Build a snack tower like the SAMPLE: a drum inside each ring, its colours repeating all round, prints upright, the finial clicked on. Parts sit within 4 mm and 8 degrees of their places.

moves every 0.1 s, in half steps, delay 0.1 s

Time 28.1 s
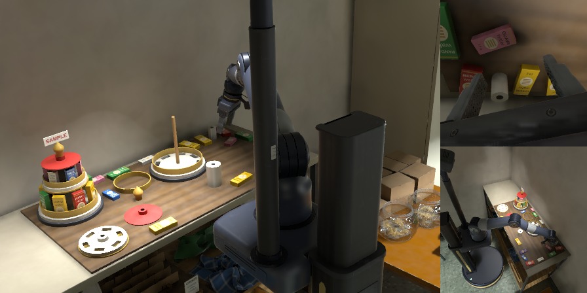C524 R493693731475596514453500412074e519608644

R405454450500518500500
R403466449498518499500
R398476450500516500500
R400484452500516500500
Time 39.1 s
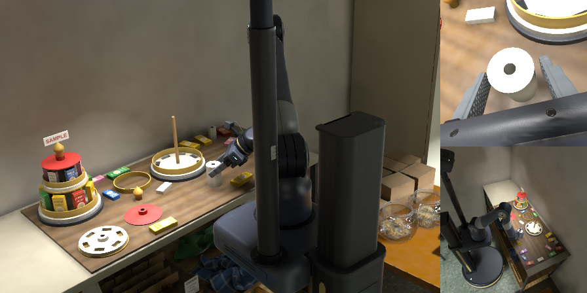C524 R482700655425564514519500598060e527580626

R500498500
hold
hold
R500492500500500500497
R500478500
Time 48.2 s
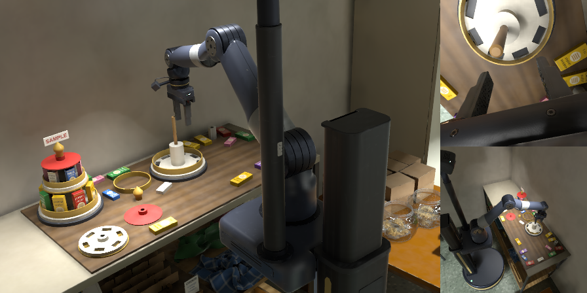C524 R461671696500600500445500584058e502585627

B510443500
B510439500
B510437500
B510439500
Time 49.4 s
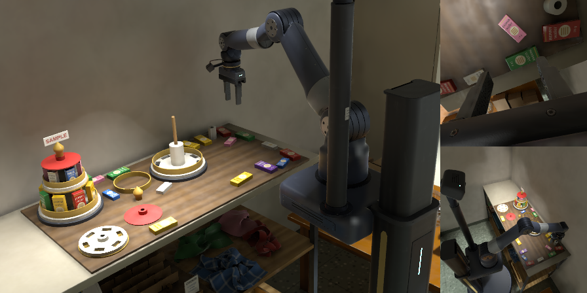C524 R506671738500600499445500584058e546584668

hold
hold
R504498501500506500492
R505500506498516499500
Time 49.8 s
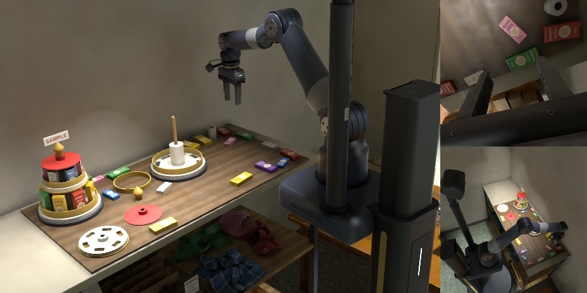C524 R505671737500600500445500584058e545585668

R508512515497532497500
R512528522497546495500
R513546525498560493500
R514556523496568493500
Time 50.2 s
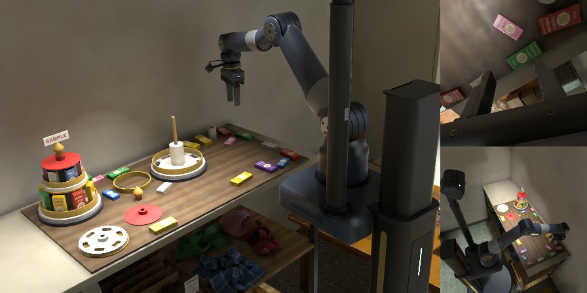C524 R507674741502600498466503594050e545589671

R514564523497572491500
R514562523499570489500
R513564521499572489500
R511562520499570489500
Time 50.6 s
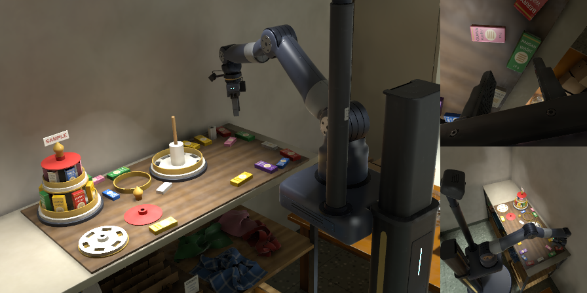C524 R509687746507600493519506598050e543601679

R511564520499568489500
R509558517501562490500
R507542511501548490500
R505526504502530494500
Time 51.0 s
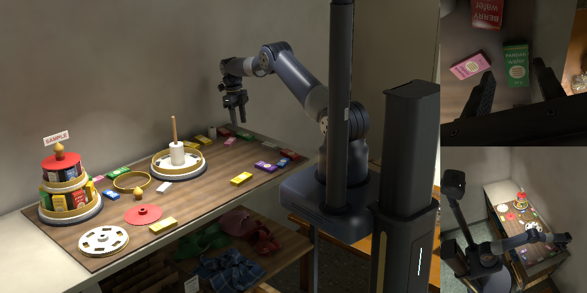C524 R511701750510599488565502576050e541616685

R502512501501514498500
hold
hold
hold
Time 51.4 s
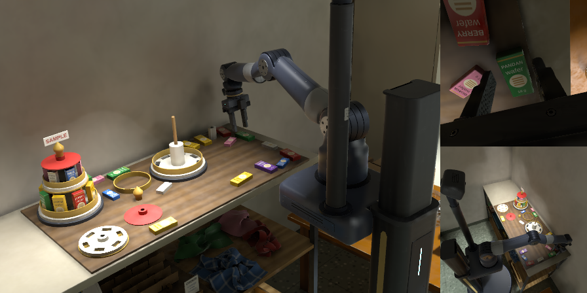C524 R512705751511598487575500566050e541621687

R501506498
R501514496502500501500
R501522496
R502524499
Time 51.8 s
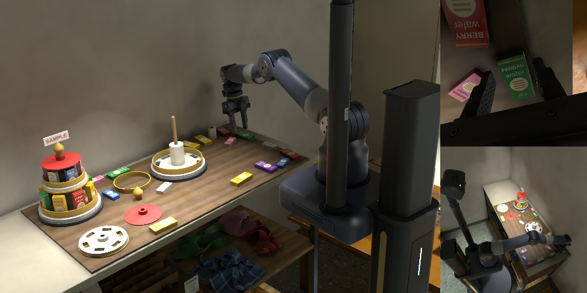C524 R512707751511599487575500566050e541621687

R502522499
R502512499
R501506498
hold
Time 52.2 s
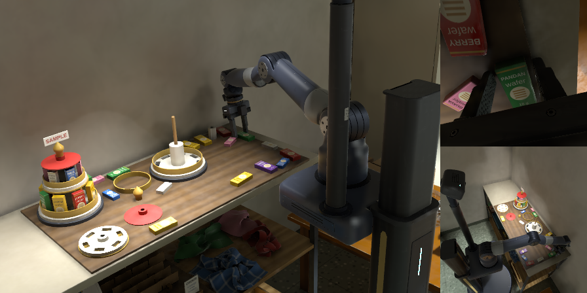C524 R512712751511599487575500566050e540623687

hold
hold
R502498499500500500482
hold
hold
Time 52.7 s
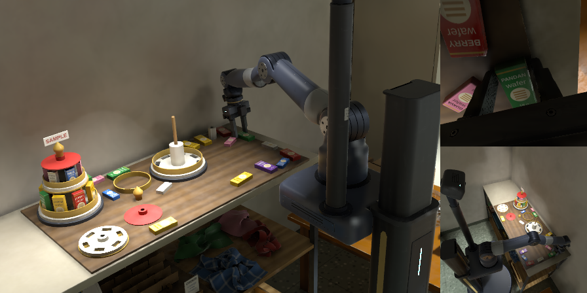C524 R512712751511599487575500566040e540624687

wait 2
R501498498500500500495
R501492498
R501482498
R498462493496492507500
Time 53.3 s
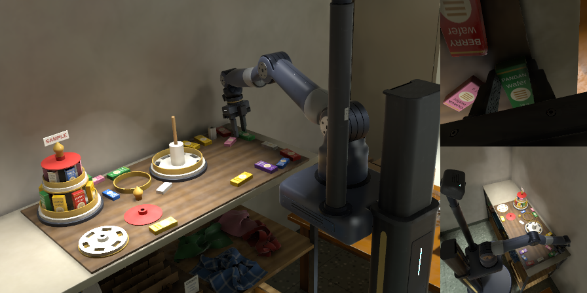C524 R512711751511599487575500566035e540623687

R491440483488480517500
R482430469483468528500
R470432455479458540500
R461438444479452548500
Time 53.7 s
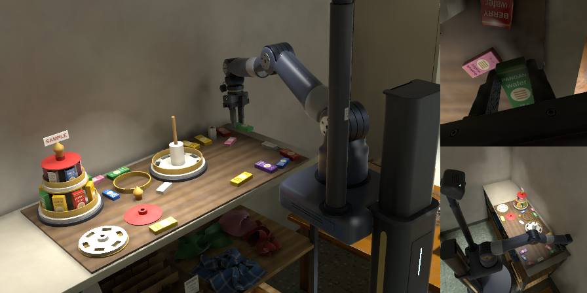C524 R509700747502598481565513575035e543616686

R456448438483452549500
R449456434485454554500
R443464432489456555500
R439468431493456558500
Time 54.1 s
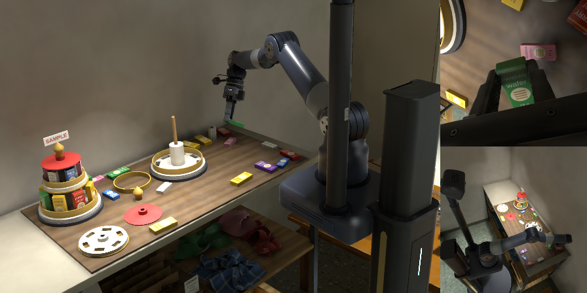C524 R498688733473589463518543588035e546606683

R438472431496458561500
R439478431500462563500
R439482431502466563500
R437486433505470564500
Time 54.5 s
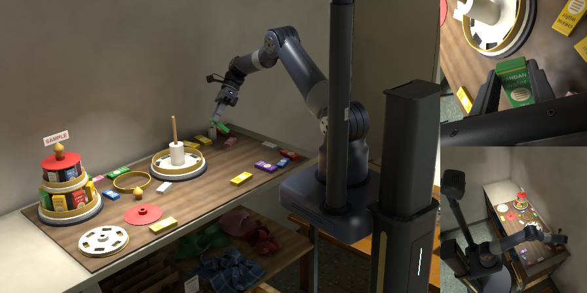C524 R484683718450570449471541586035e546601680

R437490433509474566500
R439496433511476566500
R442506436512480564500
R451512447511486554500
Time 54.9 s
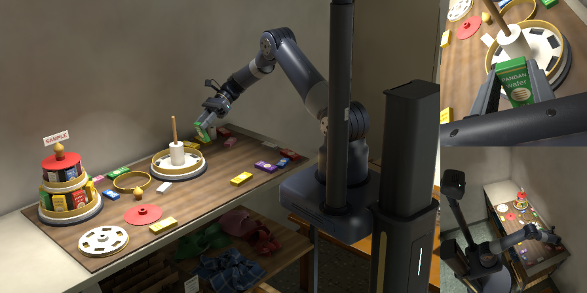C524 R470681704432545442440512579035e542602679

R469512465507492538500
R487508481504496520500
R495504490
hold
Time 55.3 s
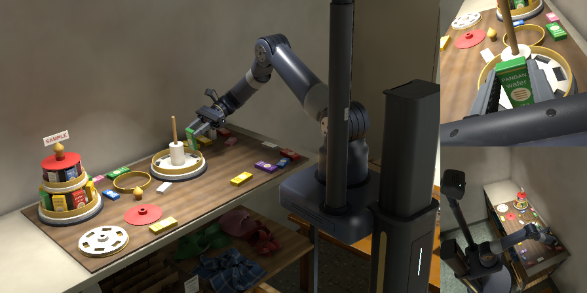C524 R464684697426531440435493576035e538607680

R502498499500500500500
hold
R502508501
R501524502502500499500
R501532504
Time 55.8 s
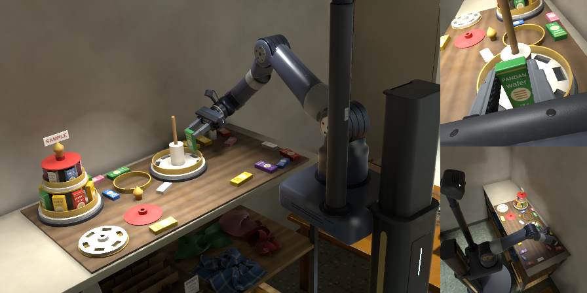C524 R464685697427531440435493576035e538607680

R503530503
R506522502
R506514502
R503508497
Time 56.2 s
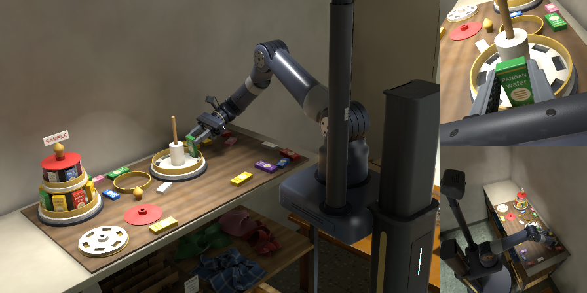C524 R464691698427532440435493575035e537612681

R499504489
R500506487498500499500
R502506494493500502500
R506504502488500505500
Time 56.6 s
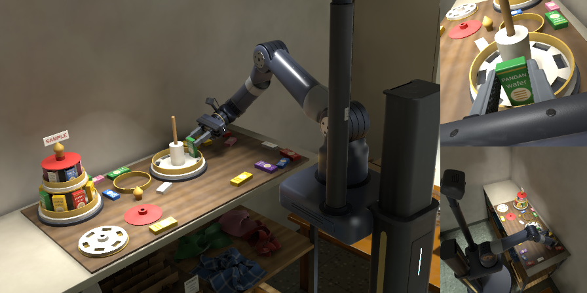C524 R464693697426531440435493576035e537612681

R506506508484500505500
R505506510481498507500
R506506508486498506500
R505504506493500504500
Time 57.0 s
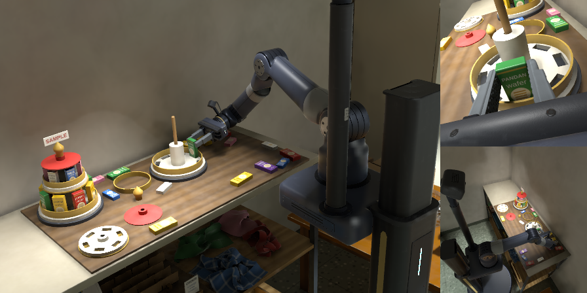C524 R465694699426521436435499576035e537620684

hold
hold
R501498498500500500500
hold
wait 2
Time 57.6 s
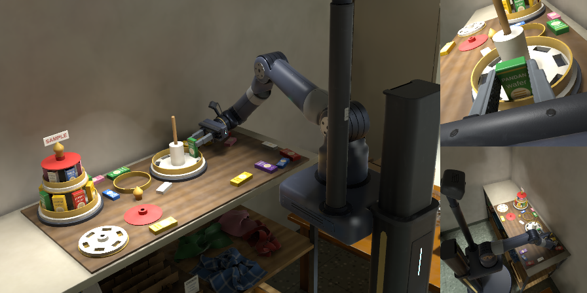C524 R465694700426518436435500576035e537623685

R502498499500500500515
hold
hold
hold
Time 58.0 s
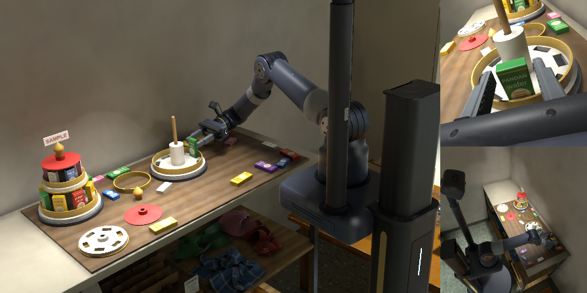C524 R465694700426518436435500576050e537623685

hold
R502492501
R502484501502502499500
R502466499
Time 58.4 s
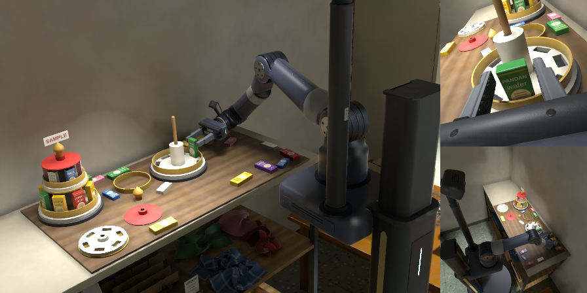C524 R465693700425518436435500576050e537622685

R505446497
R516440488502496499500
R532444476505490497500
R548458467514474494500
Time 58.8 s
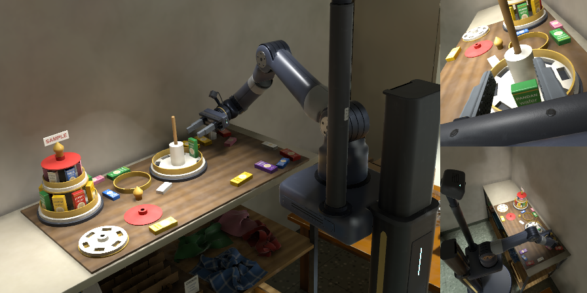C524 R467682698427520435434499575050e539613683

R560474462524456489500
R559488457531440487500
R553494458533432487500
R550498461533428489500
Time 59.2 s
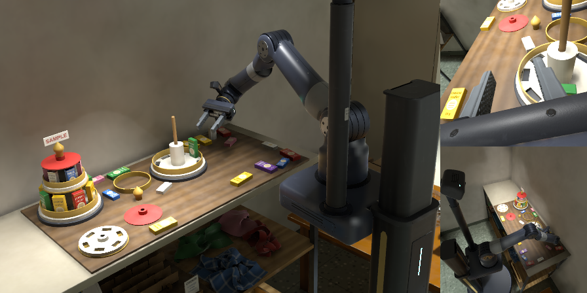C524 R479678690455539420412494547050e540603679

R548500458532426491500
R545504457528424492500
R543504457525422495500
R541506454522420496500
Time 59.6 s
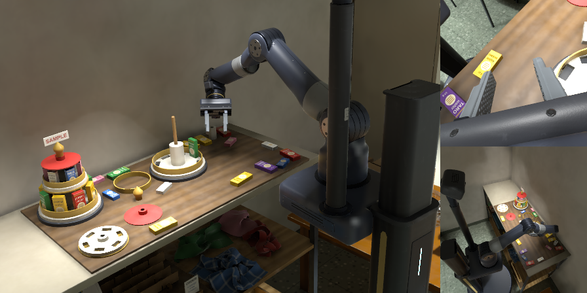C524 R489678681504559419400495492050e533600672

R537508453518422497500
R533510454514422496500
R531512453512420495500
R528514450510418495500
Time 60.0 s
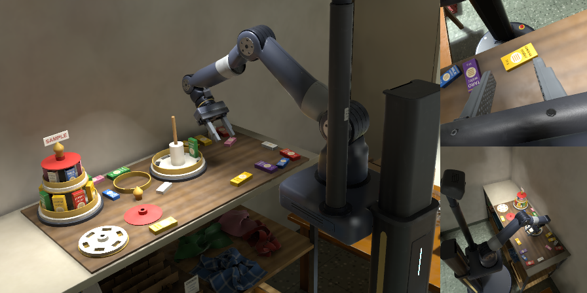C524 R496680673542567439417501444050e524595660

R525516451507420496500
R520522454504422493500
R517528457502420492500
R514534460503420490500
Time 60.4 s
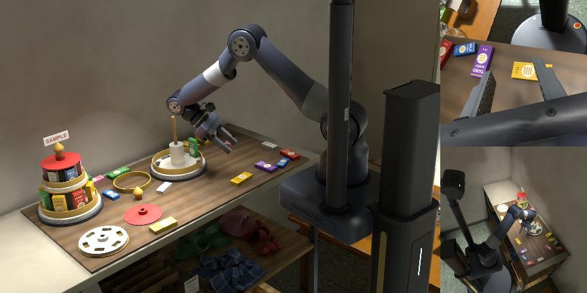C524 R501684661574566484472508404050e516590643

R512536466502424488500
R510542474500424487500
R508546481498422485500
R508546488499426483500
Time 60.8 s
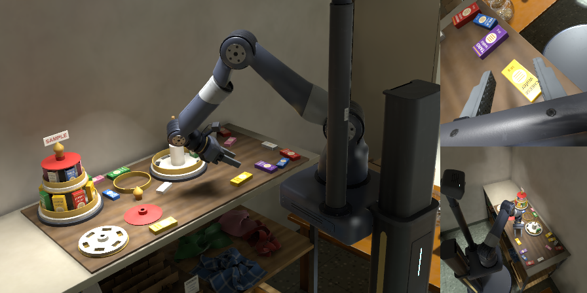C524 R503693654575559530532507406050e509590627

R508546494501430484500
R509536499500446487500
R506522500499466491500
R504512499499482496500
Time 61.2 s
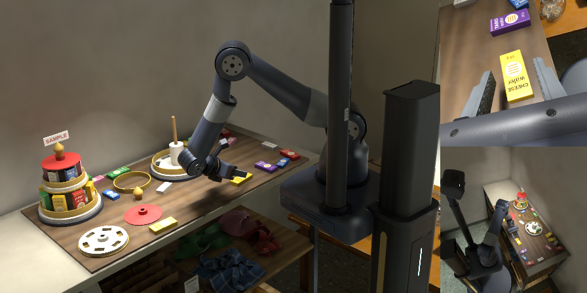C524 R505702653560551562572500430050e504594614

hold
hold
hold
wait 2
R501500502
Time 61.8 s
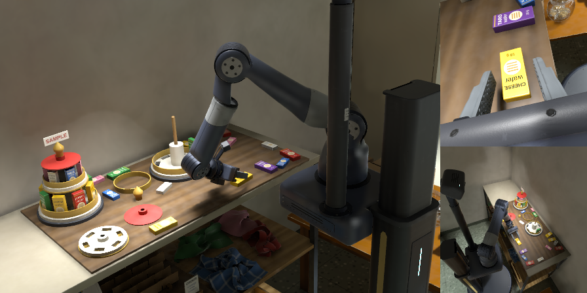C524 R505703653557550565575499434050e503595613

hold
hold
hold
R501506502500502500500
R500516506502504501500
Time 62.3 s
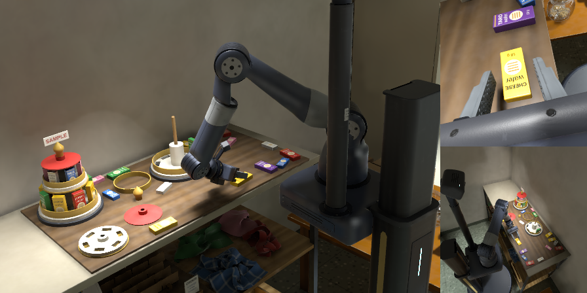C524 R505703653557550565575499434050e503595613

R498524506502506501500
R499526502
R502522501
R502516501
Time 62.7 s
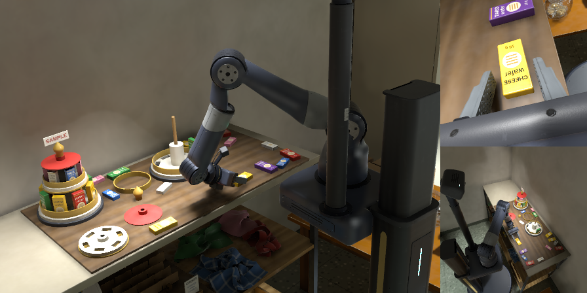C524 R504709654560550563573500431050e500600614

hold
hold
hold
R502500501500500500481
hold
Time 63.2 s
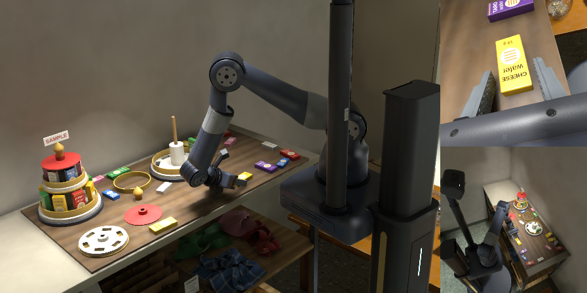C524 R504710654559550563573500432050e499602614

hold
hold
hold
hold
R502492501498500499494
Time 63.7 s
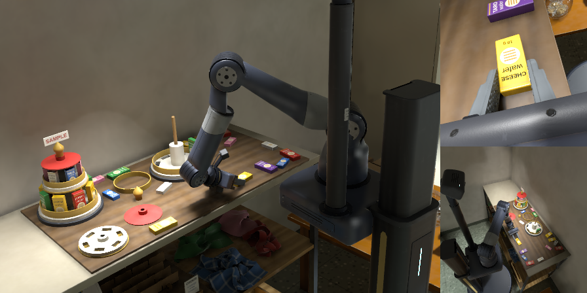C524 R504710654560549563573500431035e499602614

R502480501498502501500
R496464505491508508500
R487448515480518517500
R473440527468528528500
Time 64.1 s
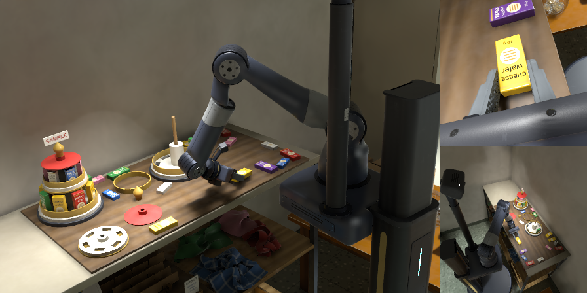C524 R504706655560553560571499430035e502597616

R461442538461536538500
R453450544461538547500
R445454548465538554500
R443458549471538560500
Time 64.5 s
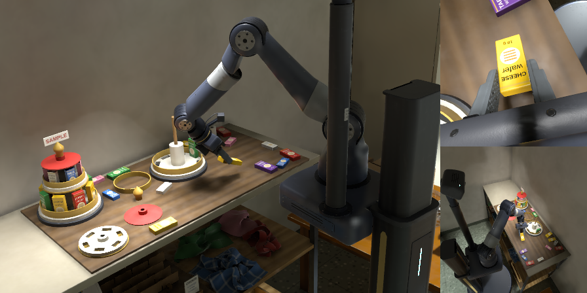C524 R494693664549584523549495413035e517582629

R444462552477536562500
R441466555484538564500
R439472557492540567500
R440482553499538565500
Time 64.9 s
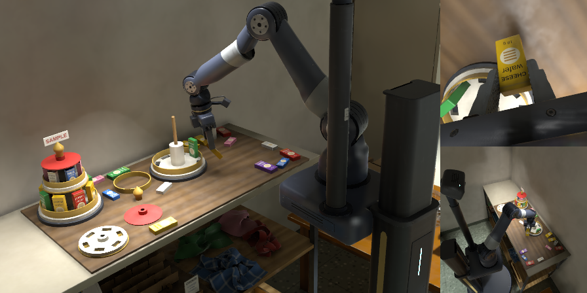C524 R480686676507600500523498403035e530574639

R447496549505538558500
R459504540508534549500
R476510524507522531500
R488512511505512518500
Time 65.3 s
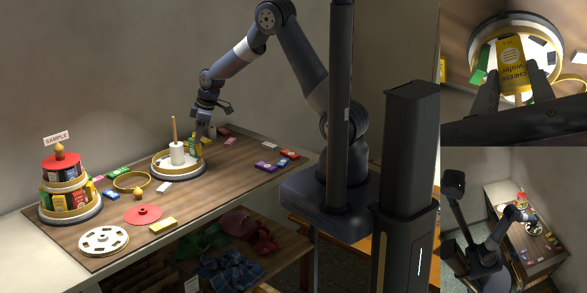C524 R469685686468595507496506400035e537571642

hold
hold
hold
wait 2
R501500496
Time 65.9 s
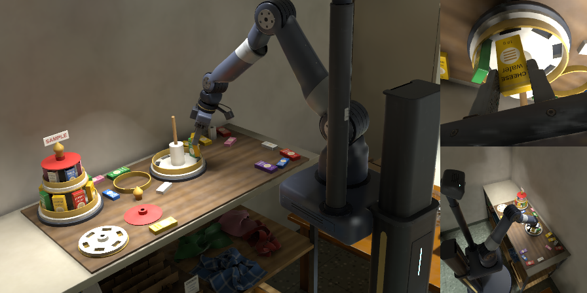C524 R468686687464593509493507401035e537572643

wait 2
R502498499
hold
R502500499
R502512501
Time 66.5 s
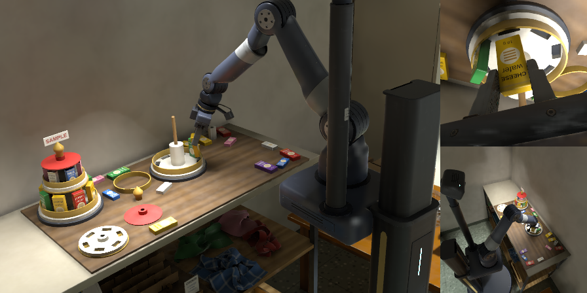C524 R468686686464593509493507401035e536572643

R501526502
R503530503
R508526500
R509518499
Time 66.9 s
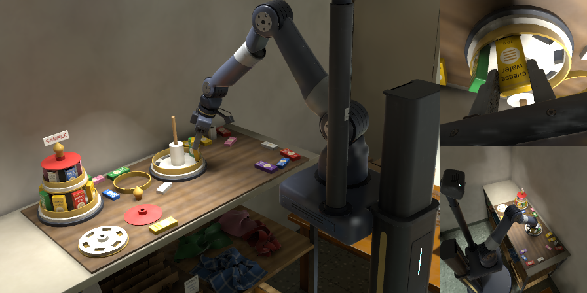C524 R468691686464593509493507400035e534574645

R504512499
R497506497
R492502493
R495506494499500504500
